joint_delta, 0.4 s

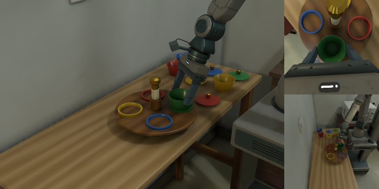R joints -50 7 -14 143 51 15 106, 339 248 94, 19 34 -92, 88 -47 0, 83. Torso joints 439. Camera -190 932 574, 63 -61 -48, -71 -70 -5

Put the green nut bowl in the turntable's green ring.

R502501503501507498494519
